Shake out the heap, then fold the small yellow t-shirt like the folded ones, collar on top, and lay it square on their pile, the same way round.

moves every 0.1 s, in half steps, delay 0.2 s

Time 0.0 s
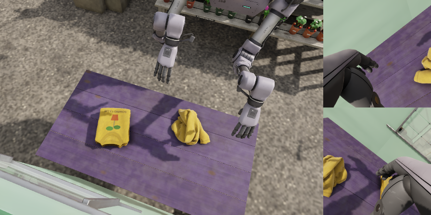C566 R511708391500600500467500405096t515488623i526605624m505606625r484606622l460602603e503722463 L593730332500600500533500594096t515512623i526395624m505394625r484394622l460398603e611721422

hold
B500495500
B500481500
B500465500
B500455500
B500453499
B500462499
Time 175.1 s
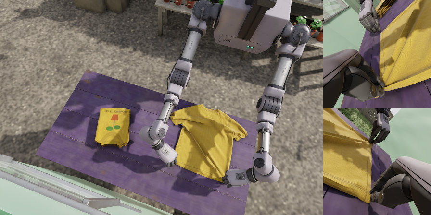C566 R516778297512596475579475444000t515543625i521553626m505551625r489551622l471552610e525725391 L587778273484597484599516496000t514461626i521450626m505451626r489453621l472451609e635728355

Rt500501499i500497499m500499500
hold
Rt500503499
Rt500503499m500500499l500501500
R500498500501506498500t500494501i501506501m500508501r499508501l499507501
R501496503503512499500t500478502i502519502m500518502r498521501l496521501
R505496504504514500500t500468500i503531501m500527501r497530500l495525500
R507496505506516500500t500473499i502520499m500520499r498523499
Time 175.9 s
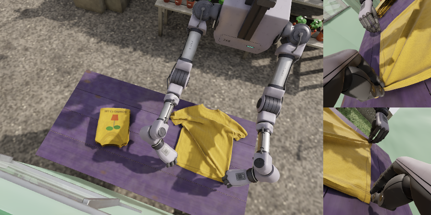C566 R516777297512596475577475442000t514540624i521555626m505555626r489555623l470556610e525726391 L587778273484597484599516496000t514461626i521450626m505451626r489453621l472451609e635728355

R505496504506520500500i501514498m500514499l498510499
R505496504504522500500t500495499m500508499r500504499l499507499
R505496504505522498500
R507496505507522499500t501500500i500500499r500501500
R507496505509524499500
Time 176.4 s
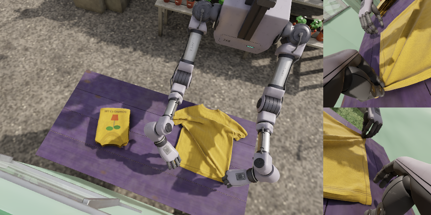C566 R517776299508597478565478427057t514510624i524583626m505582625r486582622l465582610e531736397 L587778273484597484599516496000t514461626i521450626m505451626r489453621l472451609e635728355

R508496506508524501500
R508498508508526501500
R508498508507526499500
R506498507507528499500
R508498506509526499500
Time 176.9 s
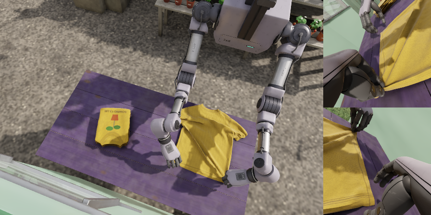C566 R519775300504599484548484414057t515510624i524582625m505583625r486583622l464583609e536741399 L587778273484597484599516496000t514461626i521450626m505451626r489453621l472451609e635728355

R508498506508526501500
R508500506508526501500
R508500508509526499500
R508500506507526499500
R508500506506524500500
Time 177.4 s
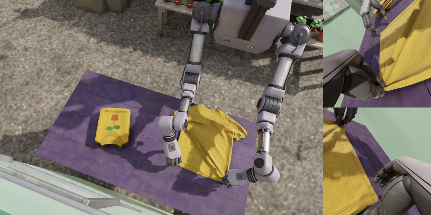C566 R521775302502599490526490404057t515510624i524582625m505583625r486583622l464583609e544744401 L587778273484597484599516496000t514461626i521450626m505451626r489453621l472451609e635728355

R508500506506524500500
R508502508506522500500
R508504508504522500500
R508508506504520500500
R507512505502518501500
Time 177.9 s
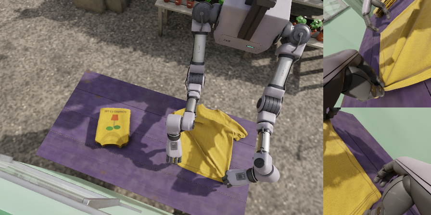C566 R523775305501600496503496400057t515510624i524582625m505583625r486583622l464583609e552746402 L587778273484597484599516496000t514461626i521450626m505451626r489453621l472451609e635728355

R504520502502512501500
R500526500
R500518500
hold
R500502500
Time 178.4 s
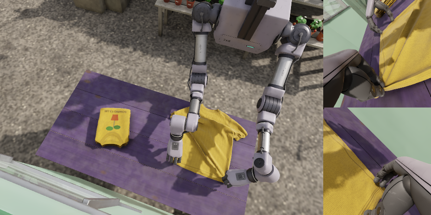C566 R524780305500600497493497400057t515510624i524582625m505583625r486583622l464583609e555746403 L587778273484597484599516496000t514461626i521450626m505451626r489453621l472451609e635728355

hold
hold
R500502500
R500506500
R500508500
R500508500
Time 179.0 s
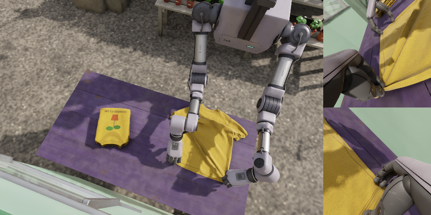C566 R524780305500600497494497400057t515510624i524582625m505583625r486583622l464583609e555747403 L587778273484597484599516496000t514461626i521450626m505451626r489453621l472451609e635728355

R500508500
R500510500t500501501
hold
hold
R500510504
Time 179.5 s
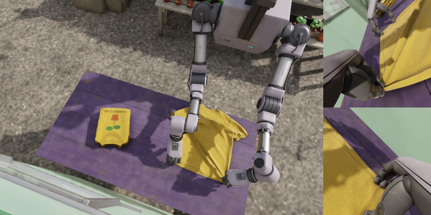C566 R524781305500600497493497400058t515509624i524582625m505583625r486583622l464583609e554747403 L587778273484597484599516496000t514461626i521450626m505451626r489453621l472451609e635728355

Rt499503500
hold
Rt499503500
Ri500498500m500498500r500498500l500498500
Rt500505500i499495500m500495500r500495500l501495500
R501508503t500508500i499491500m500491500r501492500l502492500
Rt500512500i499490500m500490500r501490500l502490500
Rt500512500i499490500m500489500r501489500l502490500
Rt500511500i500496500m500495500r500495500l501496500
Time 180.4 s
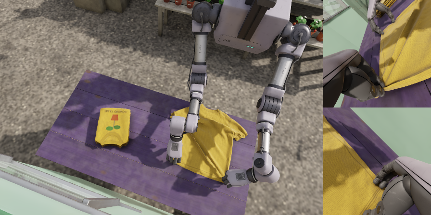C566 R524781305500600498493498400052t515511625i523578625m505578625r486578622l465578609e554746403 L587778273484597484599516496000t514461626i521450626m505451626r489453621l472451609e635728355

Rt500510500i500496500m500496500r500496500l501497500
Rt501515497i499493499m500496499r500495500l501495500
Rt503529491i499484496m500491497r501493500l501494500
Rt504535486i498481494m500488496r501493500l501493500
Rt502520493i499488497m500491498r501494500l501494500
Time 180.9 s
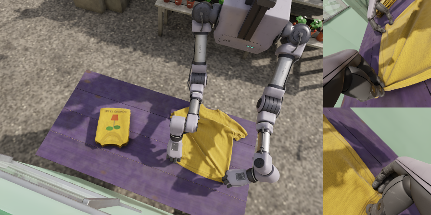C566 R524781305500600498493498400029t515524624i522567625m505568625r487568622l467568609e554746403 L587778273484597484599516496000t514461626i521450626m505451626r489453621l472451609e635728355

Rt500504499i500495499m500496500r500495500l501495500
R500506500t500499502i500497500m500498501r500496500l501496500
Rt500496502i500498500m500498501r500496500l501496500
R499508502t500495502i500499501r500496500
Rt499495502l501497500
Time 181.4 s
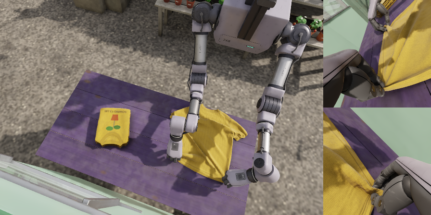C566 R524782305500600497494497400002t516541621i521557623m505558623r488558622l470559610e555747403 L587778273484597484599516496000t514461626i521450626m505451626r489453621l472451609e635728355

Rt499495502i500501501m500500501r500498499
R500510504t499495502r500498499l500498500
Rt499495502
Ri500502501r500499500l500499500
Rt499495502m500500501l500499500
Rr500499500
R500510504i500501501l500499500
Rm500500501r500499500l500499500
Rr500499500l500499500
Rm500499500r500499500l500499500
Rr500499500l500499500
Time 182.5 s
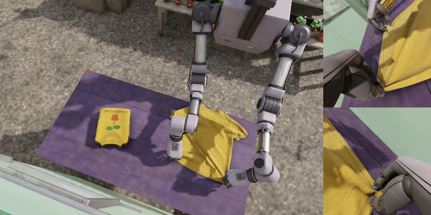C566 R524782304500600497494497400004t516536623i521556625m505556625r489551621l471553610e554747403 L587778273484597484599516496000t514461626i521450626m505451626r489453621l472451609e635728355

Rt500499500i500499500m500499500
Rt501511497i499493498m500496499
Rt503524490i499486494m500492497
Rt504533483i498481491m500489495r500499500l500499500
Rt504533482
Ri498481491m500489495r500498500l500498500
Rt504533482i498480491m500488495
R502508505
Rt505534482i498479490r500499500l500499500
R500510504m500487495r500498500l500498500
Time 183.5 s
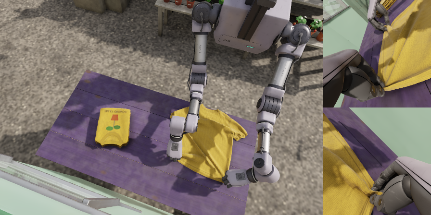C566 R524782304500600497494497400000t515539623i521554625m505554625r489549621l471550610e554747403 L587778273484597484599516496000t514461626i521450626m505451626r489453621l472451609e635728355

hold
Rt505535481i498478490m500487494
Rm500487494
hold
Ri498478489m500486494
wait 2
R502506505502496501500t505536480
R502502505502492501500
R500498504501488498500
R501494503501486498500
